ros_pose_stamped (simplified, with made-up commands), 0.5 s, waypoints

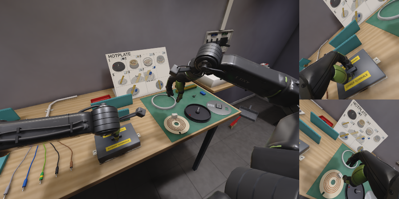R 414 -375 1016, 0 0 -100, 100 -9 0, 35, tips 15 22 124, 23 72 125, 6 72 125, -10 40 66, -22 40 59. L 440 -98 906, 0 -1 -100, -99 12 -1, 10, tips 15 -34 124, 23 -59 125, 6 -59 125, -10 -43 56, -22 -41 51. Base. Head -32 36. Camera 96 -49 1322, 69 -43 -59, -53 -85 0
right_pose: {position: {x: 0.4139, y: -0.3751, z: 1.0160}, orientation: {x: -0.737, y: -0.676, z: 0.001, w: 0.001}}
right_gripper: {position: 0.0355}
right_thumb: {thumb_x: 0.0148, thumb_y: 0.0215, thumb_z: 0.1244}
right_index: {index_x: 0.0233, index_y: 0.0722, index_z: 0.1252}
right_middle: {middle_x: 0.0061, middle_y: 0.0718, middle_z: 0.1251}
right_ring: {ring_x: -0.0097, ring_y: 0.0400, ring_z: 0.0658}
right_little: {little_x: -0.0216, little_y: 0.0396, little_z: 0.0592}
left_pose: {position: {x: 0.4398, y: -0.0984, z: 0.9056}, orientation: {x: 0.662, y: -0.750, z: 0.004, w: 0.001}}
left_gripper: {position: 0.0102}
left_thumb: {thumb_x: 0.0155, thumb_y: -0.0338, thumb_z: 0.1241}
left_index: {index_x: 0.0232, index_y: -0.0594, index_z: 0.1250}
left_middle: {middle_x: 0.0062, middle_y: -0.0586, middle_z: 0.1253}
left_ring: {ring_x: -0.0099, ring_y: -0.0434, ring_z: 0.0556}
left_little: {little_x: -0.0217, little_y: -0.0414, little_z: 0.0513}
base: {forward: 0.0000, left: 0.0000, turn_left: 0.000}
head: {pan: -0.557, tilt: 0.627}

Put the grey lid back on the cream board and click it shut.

right_pose: {position: {x: 0.4147, y: -0.3752, z: 1.0159}, orientation: {x: -0.737, y: -0.676, z: 0.001, w: 0.001}}
right_gripper: {position: 0.0358}
right_thumb: {thumb_x: 0.0149, thumb_y: 0.0209, thumb_z: 0.1245}
right_index: {index_x: 0.0241, index_y: 0.0729, index_z: 0.1253}
right_middle: {middle_x: 0.0064, middle_y: 0.0726, middle_z: 0.1251}
right_ring: {ring_x: -0.0098, ring_y: 0.0399, ring_z: 0.0657}
right_little: {little_x: -0.0214, little_y: 0.0395, little_z: 0.0586}
left_pose: {position: {x: 0.4389, y: -0.0921, z: 0.9405}, orientation: {x: 0.662, y: -0.750, z: 0.003, w: 0.001}}
left_gripper: {position: 0.0521}
left_thumb: {thumb_x: 0.0154, thumb_y: -0.0130, thumb_z: 0.1241}
left_index: {index_x: 0.0231, index_y: -0.0803, index_z: 0.1250}
left_middle: {middle_x: 0.0062, middle_y: -0.0807, middle_z: 0.1252}
left_ring: {ring_x: -0.0099, ring_y: -0.0412, ring_z: 0.0614}
left_little: {little_x: -0.0217, little_y: -0.0398, little_z: 0.0560}
head: {pan: -0.556, tilt: 0.627}
